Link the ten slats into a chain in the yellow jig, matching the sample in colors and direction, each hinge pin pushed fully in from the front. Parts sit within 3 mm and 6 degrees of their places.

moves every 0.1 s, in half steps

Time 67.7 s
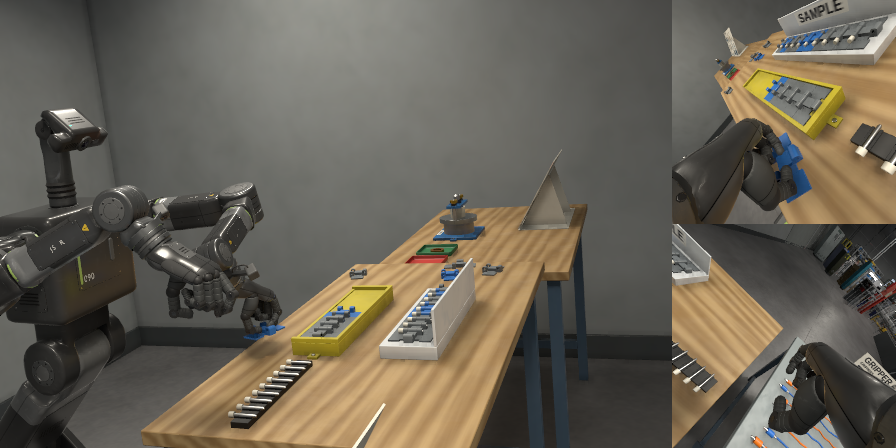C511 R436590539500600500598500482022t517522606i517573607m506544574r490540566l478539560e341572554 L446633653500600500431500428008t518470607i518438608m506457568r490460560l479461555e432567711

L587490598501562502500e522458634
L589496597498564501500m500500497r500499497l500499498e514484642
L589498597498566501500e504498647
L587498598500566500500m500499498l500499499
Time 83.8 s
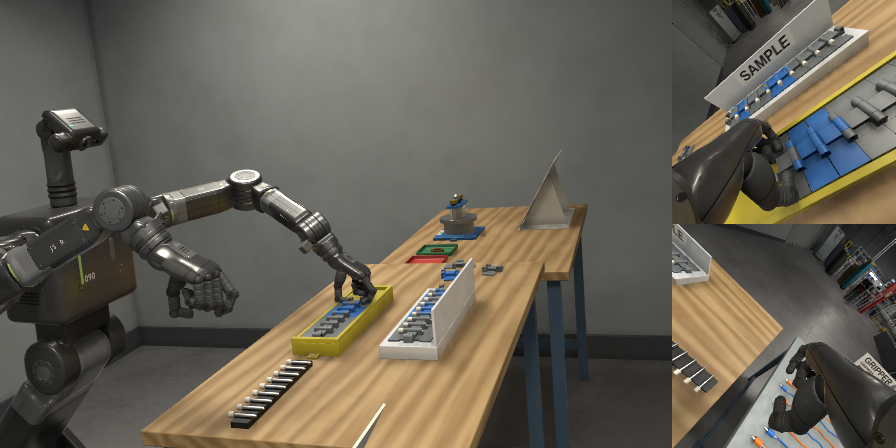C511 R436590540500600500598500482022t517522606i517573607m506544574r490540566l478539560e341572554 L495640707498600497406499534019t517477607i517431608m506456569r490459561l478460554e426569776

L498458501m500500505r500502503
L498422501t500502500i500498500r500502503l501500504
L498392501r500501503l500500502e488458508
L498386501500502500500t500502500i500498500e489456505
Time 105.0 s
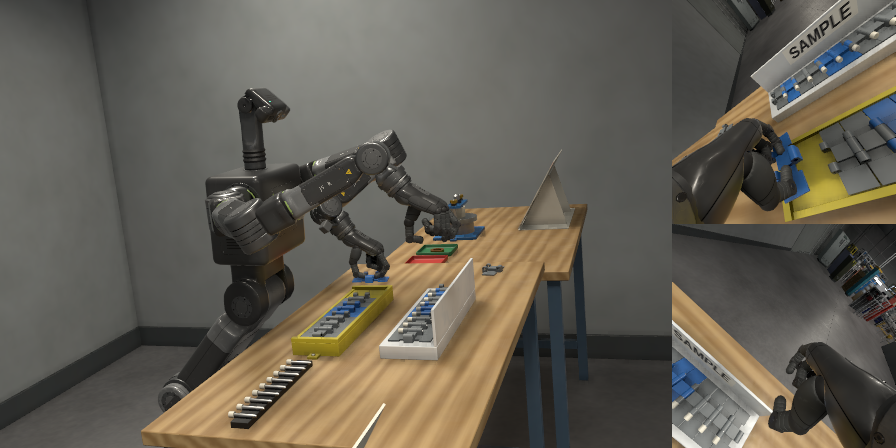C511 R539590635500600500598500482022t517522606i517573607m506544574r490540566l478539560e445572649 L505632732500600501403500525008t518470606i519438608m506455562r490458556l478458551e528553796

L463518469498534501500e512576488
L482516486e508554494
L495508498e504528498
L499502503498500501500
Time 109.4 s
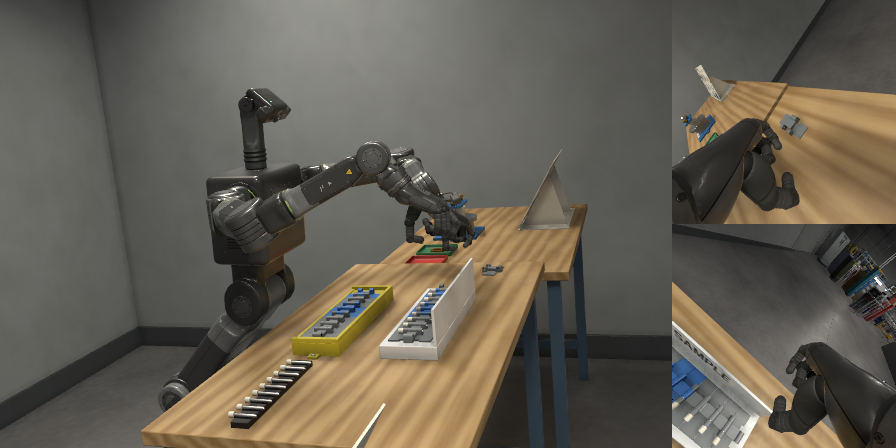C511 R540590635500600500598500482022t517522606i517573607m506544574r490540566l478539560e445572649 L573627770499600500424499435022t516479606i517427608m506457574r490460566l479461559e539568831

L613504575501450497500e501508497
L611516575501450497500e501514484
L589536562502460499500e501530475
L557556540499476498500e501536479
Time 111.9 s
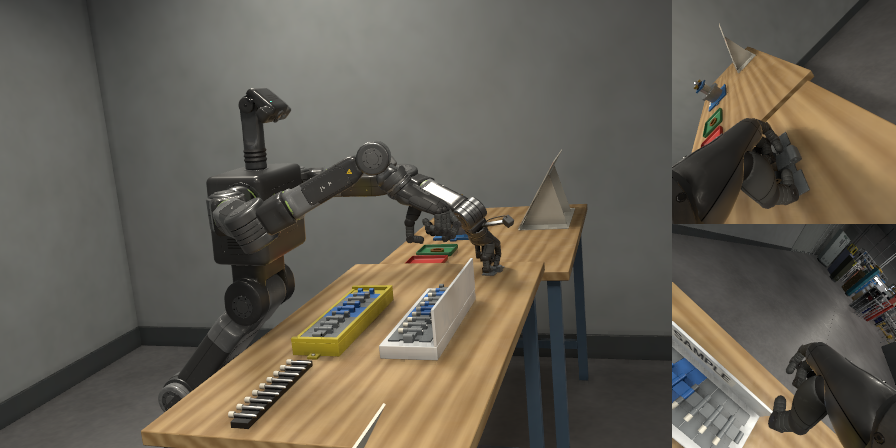C511 R540590635500600500598500482022t517522606i517573607m506544574r490540566l478539560e445572649 L596648784500600501450501413016t517475606i517432607m506457574r490460566l479461559e539581825

Li500505500
Lt500499500
Lt500498500i500504500
Lt500496500i500504500
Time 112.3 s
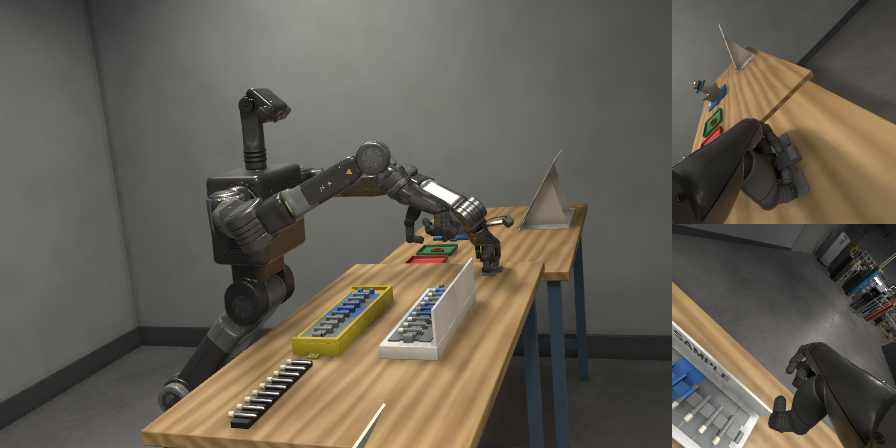C511 R540590635500600500598500482022t517522606i517573607m506544574r490540566l478539560e445572649 L596648784500600501450501413011t517472606i518437607m506457574r490460566l479461559e539581825

Lt500496500i500504500
Lt500498500i500500501
Lt500498499i500502499r500500499
Lt501496498i501505498m500500497r500500497l500500498
L496486502t501494497i502507497
L496460502i501507497m500500497r500500497l501500497
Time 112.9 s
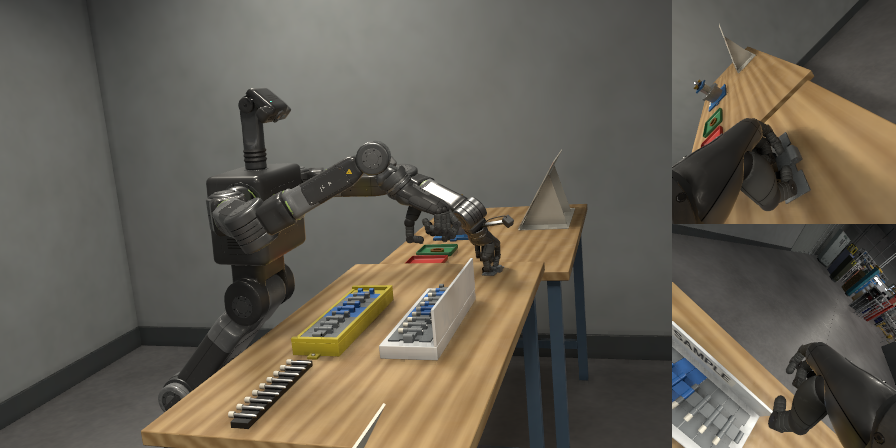C511 R540590635500600500598500482022t517522606i517573607m506544574r490540566l478539560e445572649 L596648784500600501450501413008t518470606i518438608m506457571r490460564l479461558e539581826

L481432493500508500500t500493497i501509496m500500497r500500497
L454412478502520504500m500500497r500500497l501500498e501448521
L422424462503534507500m500500497r500500497l500500498e501448520
L397454447506546508500e498462514
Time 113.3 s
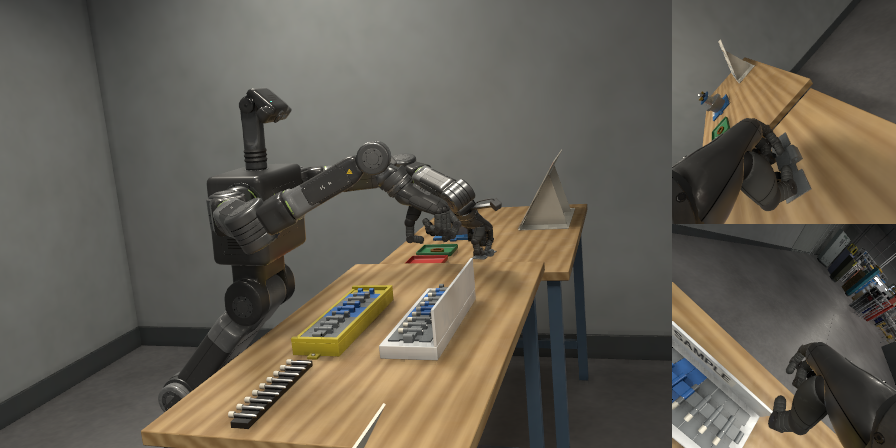C511 R540590635500600500598500482022t517522606i517573607m506544574r490540566l478539560e445572649 L590635781499600501442501418008t518470606i518438608m507456568r490460561l480461555e539572830

L380484440509554509500m500500497r500500497l500500498e498480501
L376494435509556509500e498476481
L377498437511554508500m500500497r500499498l500499498e495464462
L376500435511554508500e494464454
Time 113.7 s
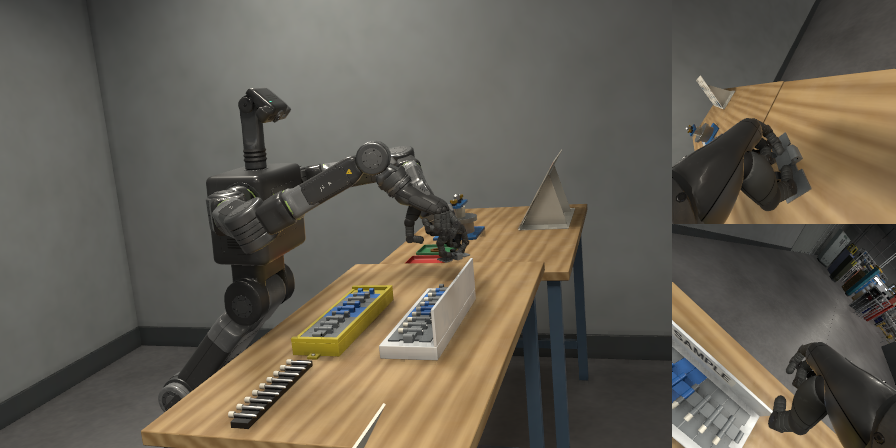C511 R540590635500600500598500482022t517522606i517573607m506544574r490540566l478539560e445572649 L563631768495599510414501448008t518470607i518438608m507456565r491460558l479460553e539566827

L373500434512556506500e489458439
L374498436512556506500m500499499r499499499l500499499e486464434
L375496438511556504500e483476426
L375500438512556503500e479490419
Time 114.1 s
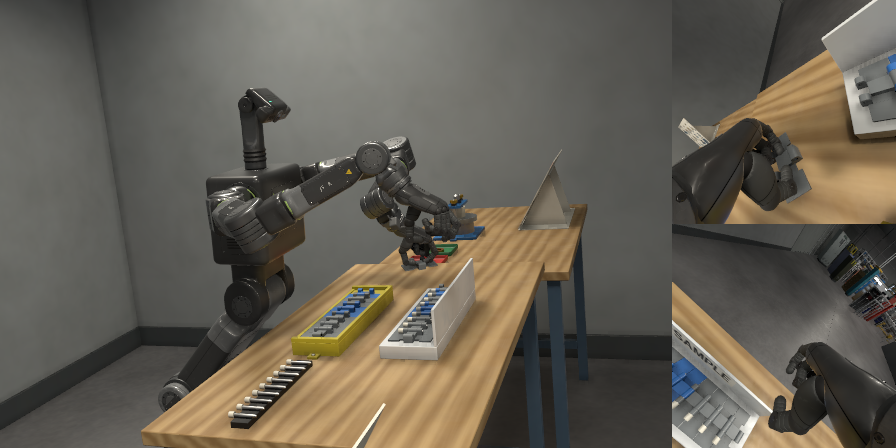C511 R539590635500600500598500482022t517522606i517573607m506544574r490540566l478539560e445572649 L541631756497598518402501481008t518470607i518438608m507456563r490459557l479459552e536560814

L375498438512554501500r500498499l500499499e473494411
L375498438512554501500e470512410
Re500498500 L385500444512550501500e476542421
L408504455509540500500e481564438
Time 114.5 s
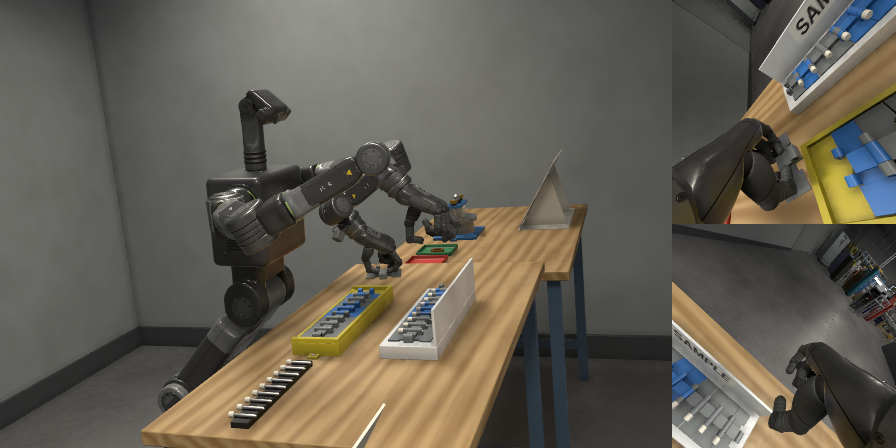C511 R539591635500600500598500482022t517522606i517573607m506544574r490540566l478539560e445573649 L513631742507596528403500523008t518470607i518438608m507455563r490457556l478458551e530562796

L440504471504526500500e484554457
L471510490502512499500e491542477
L493506499e500526496
hold
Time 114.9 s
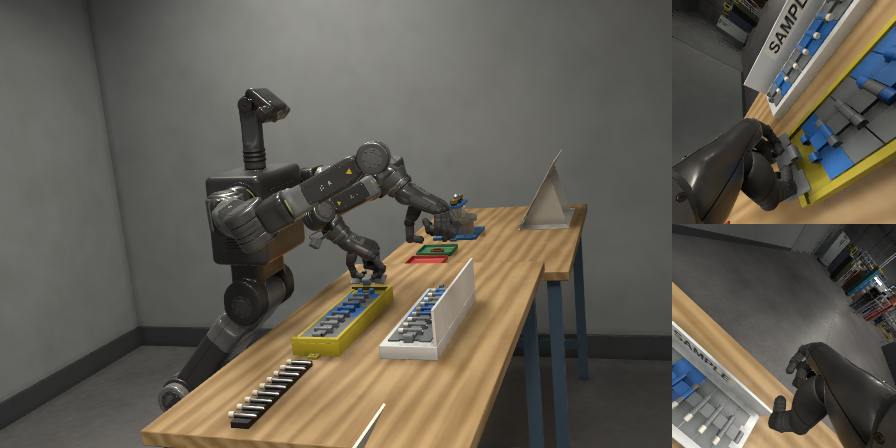C511 R540590635500600500598500482022t517522606i517573607m506544574r490540566l478539560e445572649 L506633738511595529406500535008t518470607i518438608m507455563r490457556l478458551e529571791

hold
hold
hold
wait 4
L497510504500504500500
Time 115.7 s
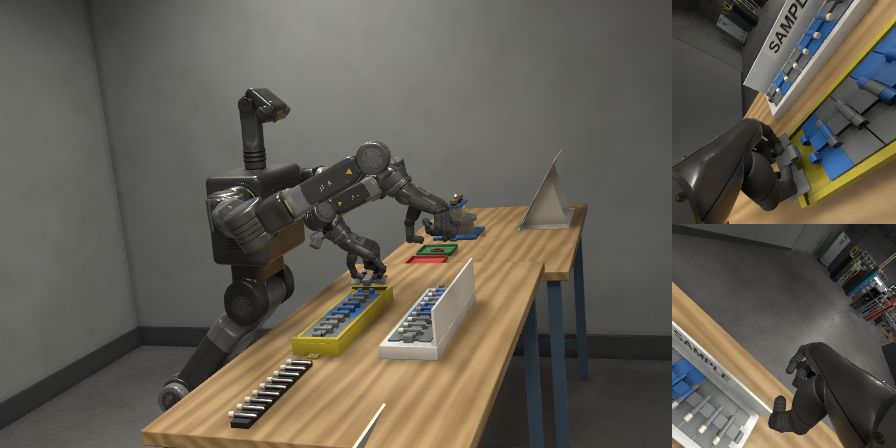C511 R540590635500600500598500482022t517522606i517573607m506544574r490540566l478539560e445572649 L506633738511595529406500535008t518470607i518438608m507455563r490457556l478458551e529571791

L495520504498508501500e501524502
L497524504498508501500e502528504
L499518503
L503510501
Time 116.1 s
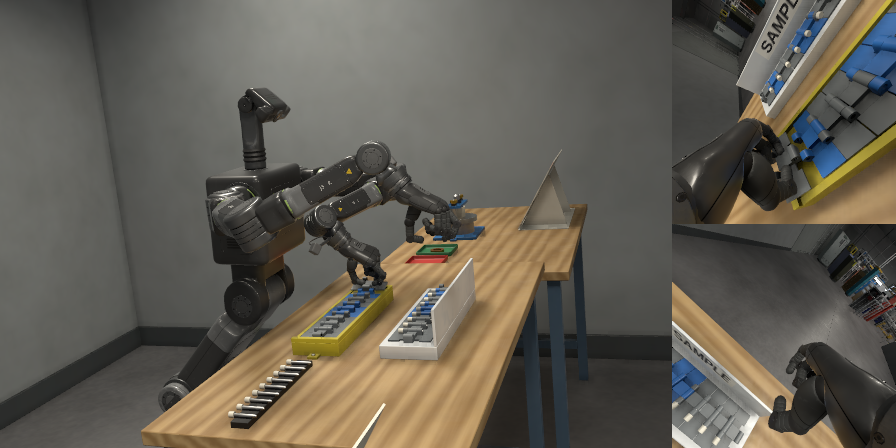C511 R540590635500600500598500482022t517522606i517573607m506544574r490540566l478539560e445571649 L506637738512595528408500539008t518470607i518438608m507455563r490457556l478458551e529575792

L504504500
L503500496
L497500495496500500500
L495500489492500502500
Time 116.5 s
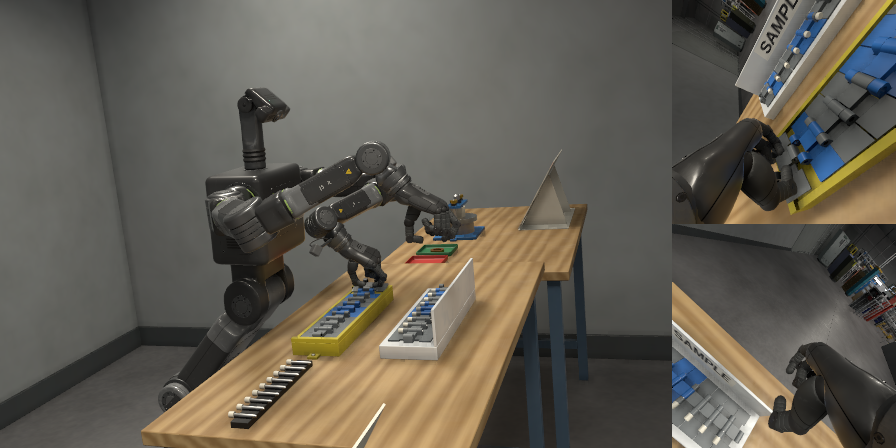C511 R539590635500600500598500482022t517522606i517573607m506544574r490540566l478539560e445572649 L506638737512596527408500538008t518470607i518438608m507455563r490457556l478458551e529576792

L495500489490500503500
L495498489489500505500
L497498493485500505500
L497500499479500508500
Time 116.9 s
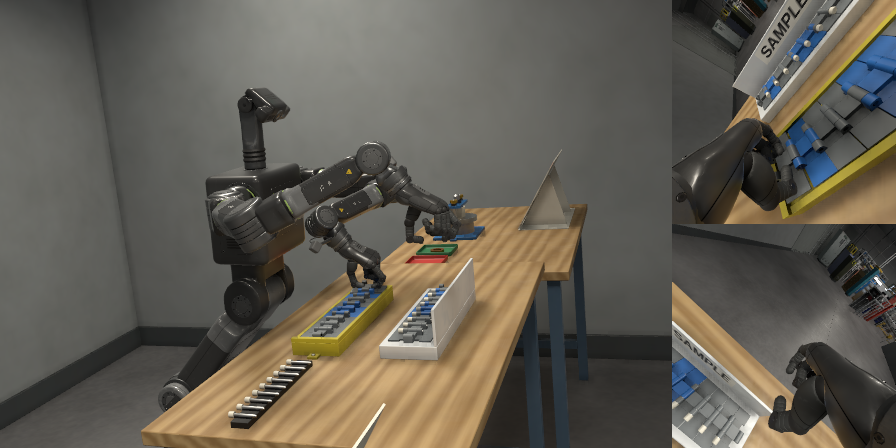C511 R540590635500600500598500482022t517522606i517573607m506544574r490540566l478539560e445572649 L505639734508598517408501538008t518470607i518438608m507455563r490457556l478458551e530577793

L499500503472500511500
L500502504472500511500
L500502504477500511500
L499504503486502509500t499493497
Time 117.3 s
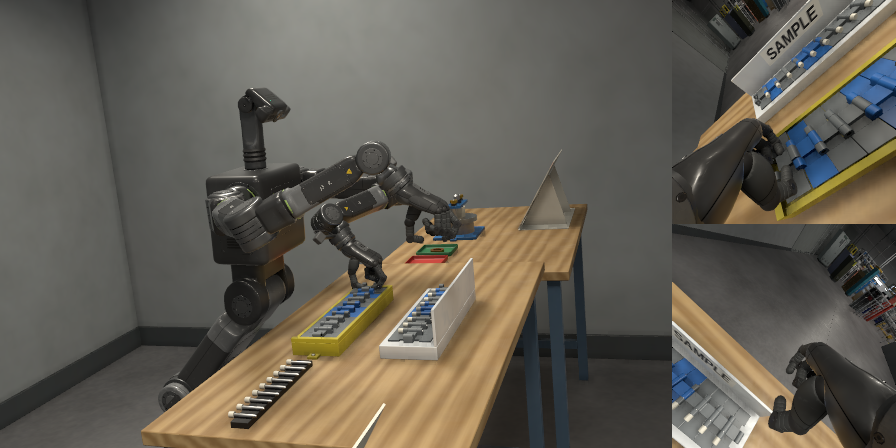C511 R540590635500600500598500482022t517522606i517573607m506544574r490540566l478539560e445572649 L505639734500600500408500538008t518470607i518438608m507455563r490457556l478458551e533581802

L501504502t499495498i502507497
L501504502499502503500t500498499i501502499
L501504502501502502500t500501500i500499500
Li499498500
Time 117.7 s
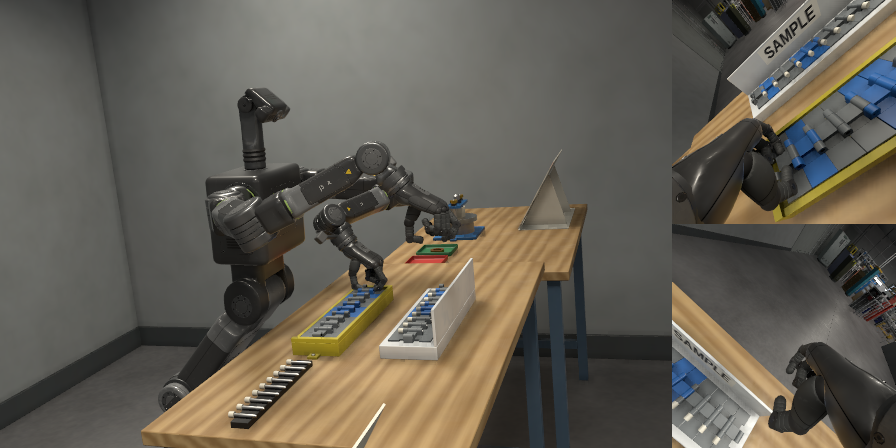C511 R539590635500600500598500482022t517522606i517573607m506544574r490540566l478539560e445572649 L505640734498600500408499540009t518471607i518437608m507455563r490457556l478458551e534582804

L501500502t500502500i499498500
Lt499503500i499497500
Lt499506500i499493500m500500502r500501501l500501501
Li499493500m500501506r500503503
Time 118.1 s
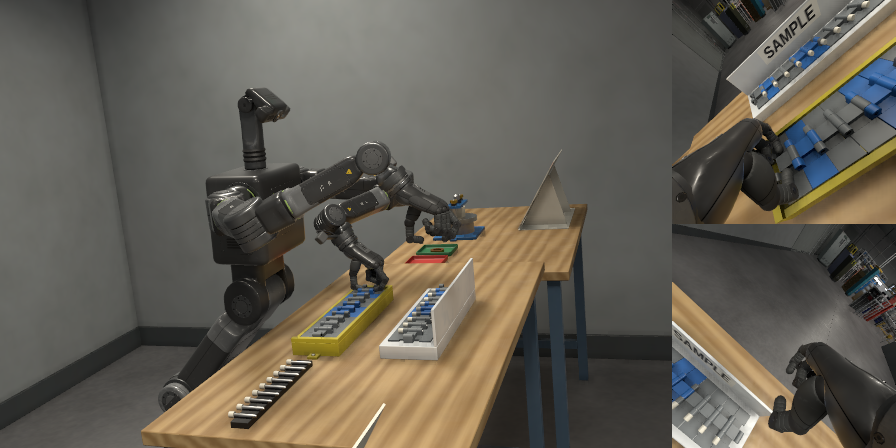C511 R540590635500600500598500482022t517522606i517573607m506544574r490540566l478539560e445572649 L505641734498600500408499540014t518474607i517434607m507455563r490458556l478458551e534582804

Lt499504499i499494500m500502507r500502506l501502505
L499498503t499501500m500501507r500501504l501501504
L499484503t500499500i500497501m500500505r500500503l501501506
L499458503t500498500r500500502e501472497
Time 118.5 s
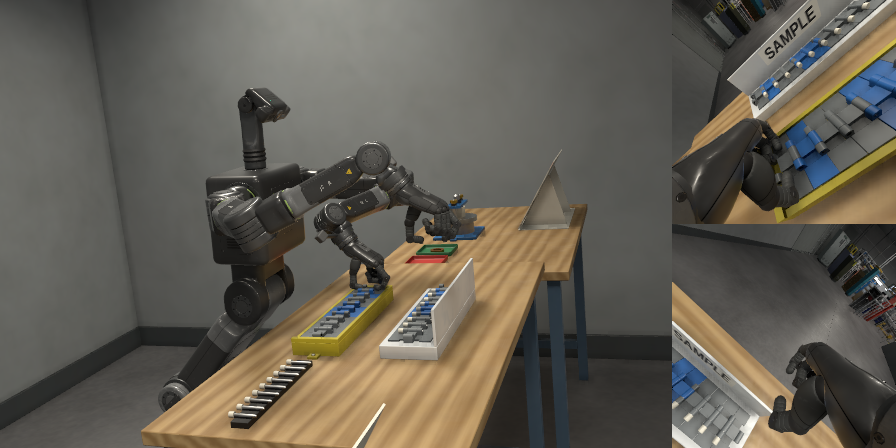C511 R540590635500600500598500482022t517522606i517573607m506544574r490540566l478539560e445572649 L505639734498600500408499540020t517477607i517428608m507457573r490460562l479460557e534582804

L499424503t500501500m500499502r500500502l500501503e501452497
L499392503r500500502e499432498
L499386503t500502500r500500502l500500501e497408504
L499406503r500500502e490402503
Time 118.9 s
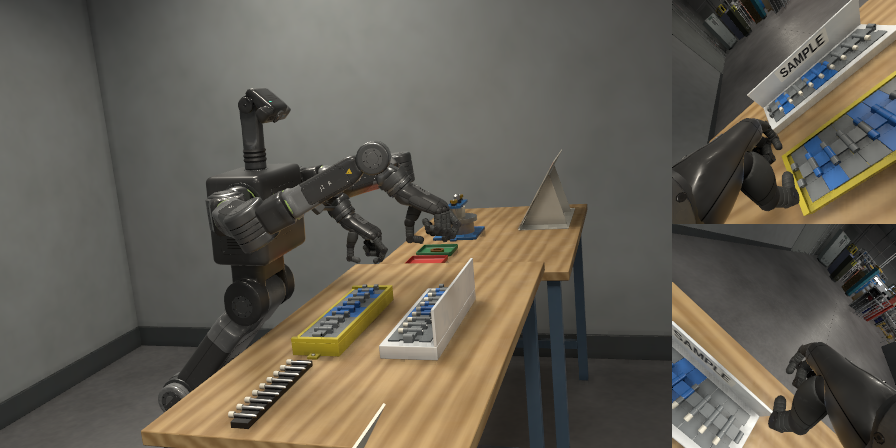C511 R540590635500600500598500482022t517522606i517573607m506544574r490540566l478539560e445572649 L505619734499600500408499540022t517478607i517427608m506456574r490460564l478461559e534568804

L499440503r500500502e490432503
L499472503
hold
L499500503
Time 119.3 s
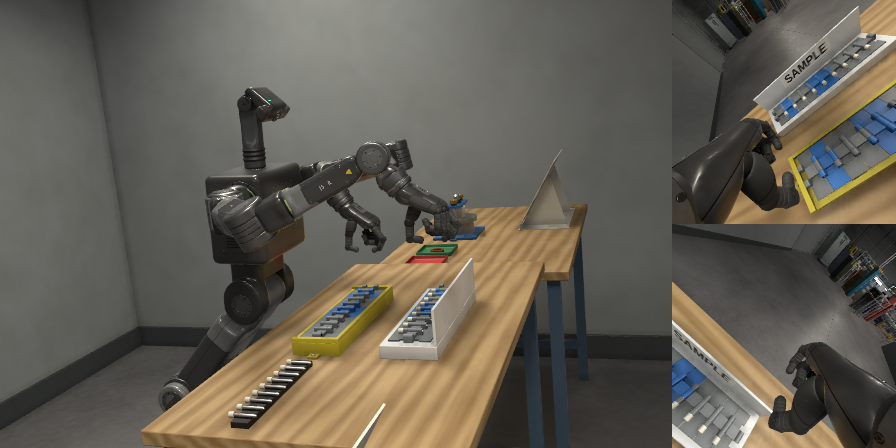C511 R540590635500600500598500482022t517522606i517573607m506544574r490540566l478539560e444571649 L505614734498600500408498540022t517478607i517427608m506456574r490460566l479461559e533560805

hold
hold
B498495500
B496487500
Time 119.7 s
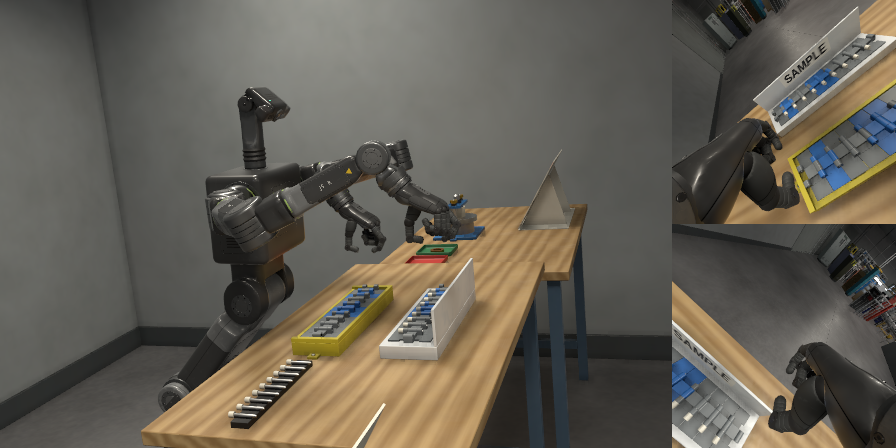C511 R539590635500600500598500482022t517522606i517573607m506544574r490540566l478539560e444571648 L505614733498600500408498540022t517478607i517427608m506456574r490460566l479461559e533560805

B493478500
B490470499
B487462499
B484455499
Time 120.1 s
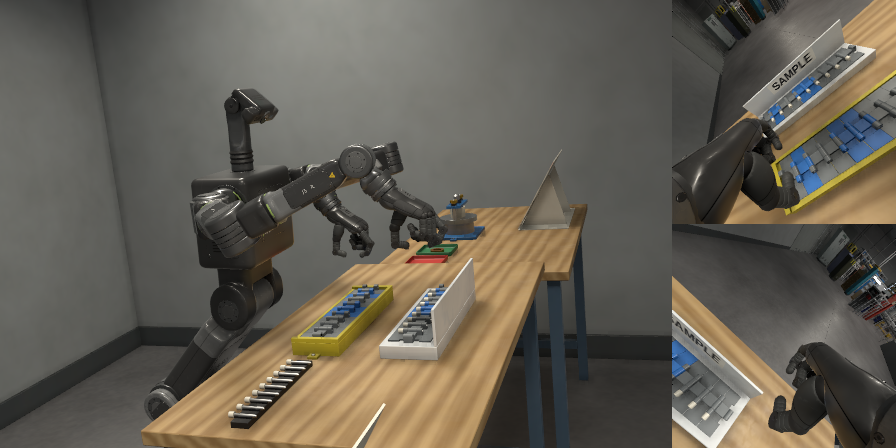C511 R529590623500600500598500482022t517522606i517573607m506544574r490540566l478539560e435571638 L495614721498600500408498540022t517478607i517427608m506456574r490460566l479461559e525560794

B482450499
B482447499
B481444499
B481443499
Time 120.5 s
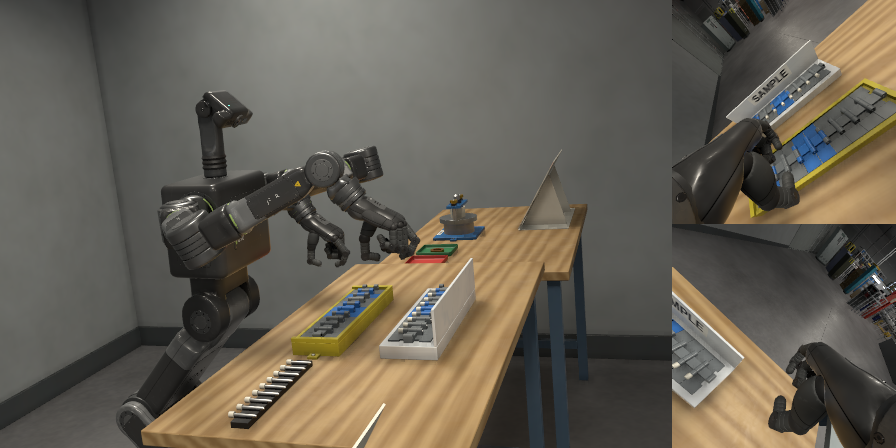C511 R515590605500600500598500481022t517522606i517573607m506544574r490540566l478539560e420571620 L481614704498600500409499540022t517478607i517427608m506456574r490460566l479461559e510560775

B481443499
B481445499
B482449499
B484454499
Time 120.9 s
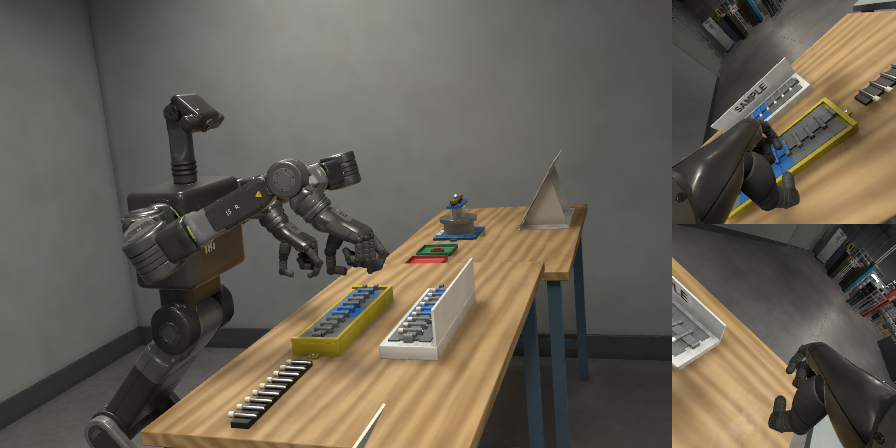C511 R499590585500600500598500481022t517522606i517573607m506544574r490540566l478539560e404571600 L465614685498600500409499541022t517478607i517427608m506456574r490460566l479461559e494560756

B486460499
B489467499
B492476500
B494484500
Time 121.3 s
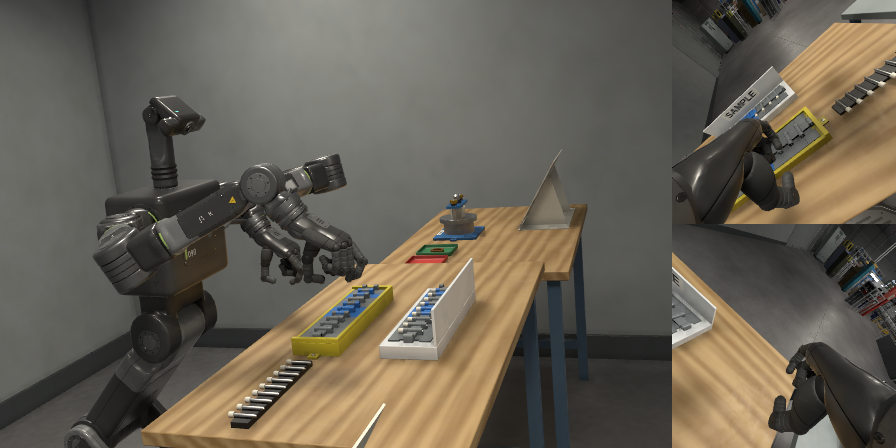C511 R488590573500600500598500481022t517522606i517573607m506544574r490540566l478539560e394571589 L455614672498600500409499541022t517478607i517427608m506456574r490460566l479461559e485560745

B497492500
hold
hold
hold
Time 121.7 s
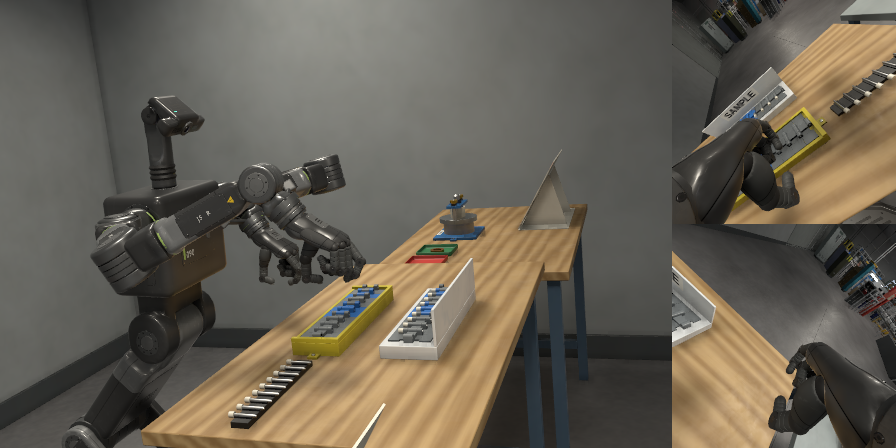C511 R488590573500600500598500481022t517522606i517573607m506544574r490540566l478539560e393571587 L454614672498600500409498541022t517478607i517427608m506456574r490460566l479461559e483560743

hold
hold
hold
hold
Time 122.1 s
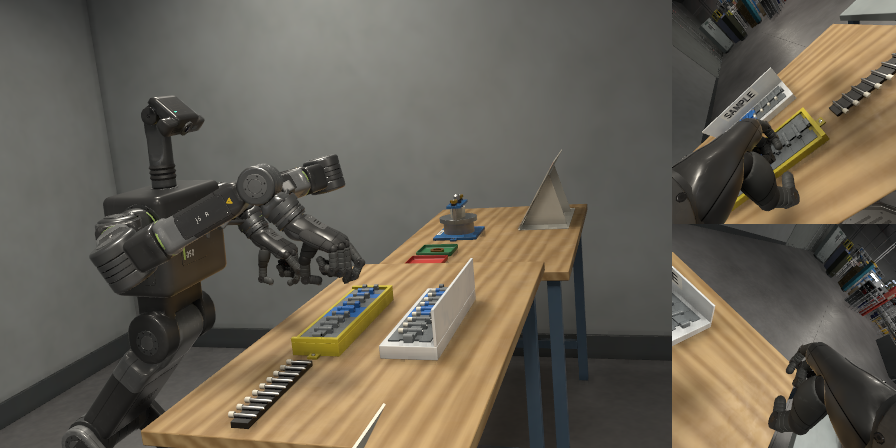C511 R487590572500600500598500481022t517522606i517573607m506544574r490540566l478539560e393571587 L454614671498600500409498541022t517478607i517427608m506456574r490460566l479461559e483560742

hold
R479512503498484496500 L523500520497508495500
R455532499499466494500t500502500i500498500 L549502537495516489500
R427556495501446488500t500504499i500497499r500500499l500500499 L581504559490526485500
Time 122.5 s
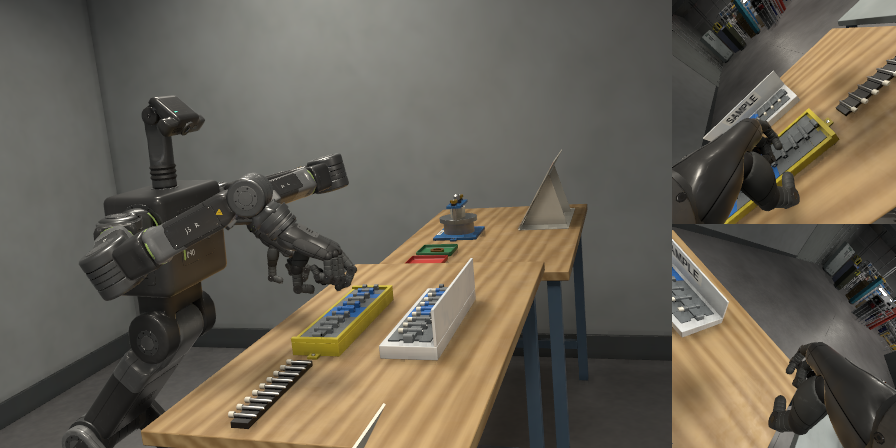C511 R482595572503600500600497496020t517522606i517572607m506544574r490540566l478539560e388574585 L461614676503600498412504547022t517478607i517427608m506456574r490460566l479461559e485560749

R410570497502430486500t500502500i500498500r499500500l501500500 L602504573489534481500
R395580494504420485500t500501500i500498500 L614506585485538478500e506522694
R393584494506416484500t500507498i501492498m500500497r500501498l500500498 L618506590483538477500e482528704
R394584491508416485500t500503500i500496500m500500501r501500500l500499500 L614508594479540479500e453540708
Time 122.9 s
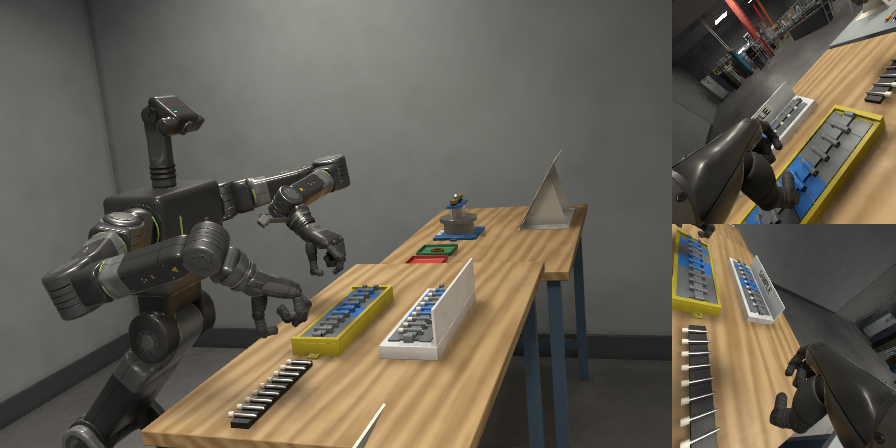C511 R462611571512599506586486549012t517528605i518566606m506544573r490540565l479539559e370581583 L485616691515598485429522567022t517478607i517427608m506456574r490460566l479461559e487564786

R396584490511416486500t500502500i500498500m501500500 L608510597477542480500e428544698
R400580490513418490500t501507498i501493498m500500499r500500499l500500499 L599510601475544481500e410538674
R408578493514422491500t500501501i500498501m500500501r499500501l500501500 L587512603476544483500e406528642
R434556496511444495500t500501500i500498500m500500501r499500500 L564506583479534488500e429510589
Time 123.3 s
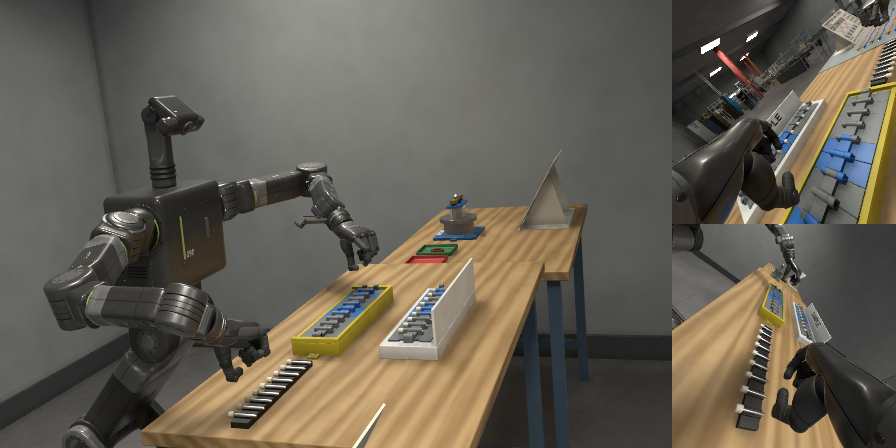C511 R443627569513597521548475584007t517531605i518562607m506543573r490540565l478539559e369587584 L504618711519592465455540580022t517478607i517427608m507456574r490460566l479461559e471572821

R464532499506470499500t500497502i499503502r500500501 L540500552485520492500e457498549
R487514500503488501500t501499501i500501501 L520496528491514495500
R494510501501494502500 L513500523493512499500
R494512501501494502500 L517504523493508499500e489494510
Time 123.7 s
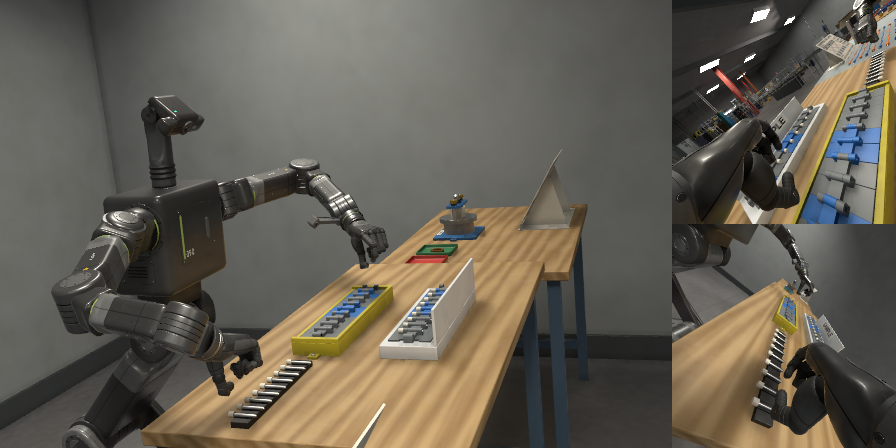C511 R440631569511596524540473588009t518530607i518564608m507543574r490540566l478540559e372589584 L508618716518589457464546581022t517478607i517427608m507456574r490460566l479461559e465569828

R494508501 L518502524494506496500e484530517
R494508501500496500500 L515502526494508496500e479556521
R492508502500494500500 L514502529494510496500e481550516
R492508502502494499500 L513500527494512496500
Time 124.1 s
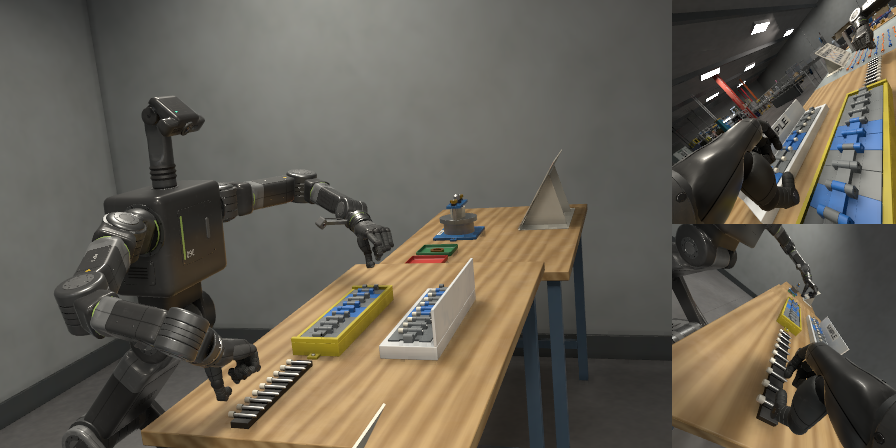C511 R439633569510596525536473589009t518530607i518564608m507543574r490540566l478540559e373590585 L512619721517586452470551581022t517478607i517427608m507456574r490460566l479461559e461577831

R495508503502494499500 L514500524494512496500
R494510501 L514500524492512497500
R496508500 L518504538490516498500
R496504502500498500500 L524506555486522498500
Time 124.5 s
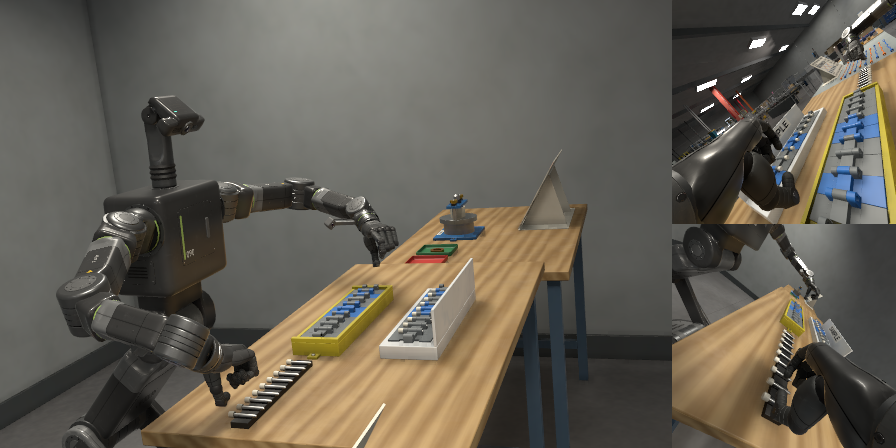C511 R438635569510596526534472590009t518530607i518564608m507543574r490540566l478540559e373590585 L515620727513583446479556580022t517478607i517427608m507456574r490460566l479461559e458583833

R499502503 L529506566480526496500
R501502502 L530504568480528494500
L532506576478532495500
L531506587475536499500e520546473
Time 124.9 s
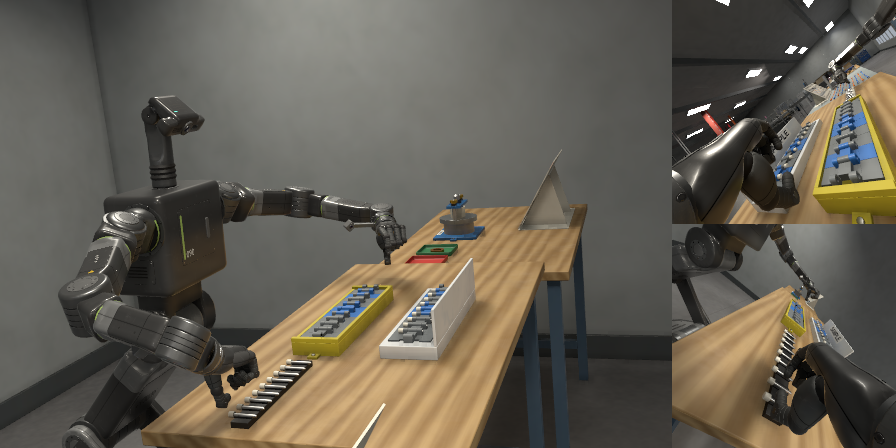C511 R438636569510596526533472590009t518530607i518564608m507543574r490540566l478540559e374591585 L520620739505575434494566575022t517478607i517427608m507456574r490460566l479461559e457589832

L531510598471540500500e531562454
L527512598472540502500e542568435
L522512587477538502500e553554421
R498498501 L512510563484528503500e548534428
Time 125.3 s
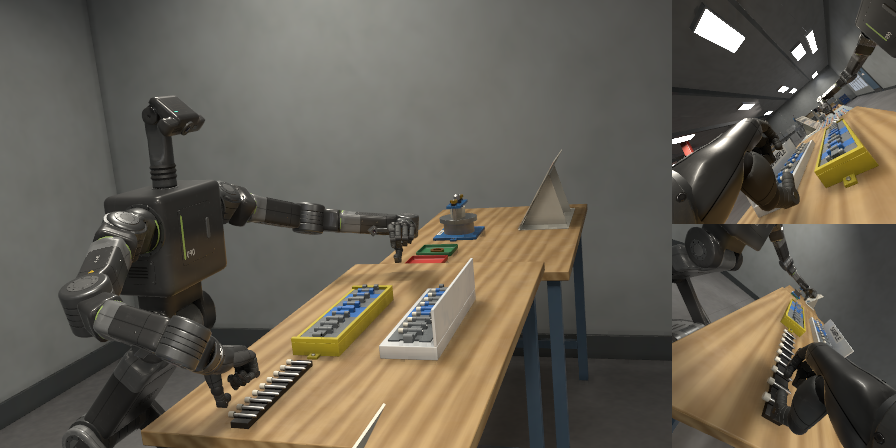C511 R438636569510596526533472590009t518530607i518564608m507543574r490540566l478540559e374591585 L526622760484559421513581558022t517478607i517427608m506456574r490460566l479461559e465601821

L504504536491518504500e534518451
L500500513e517508474
hold
hold
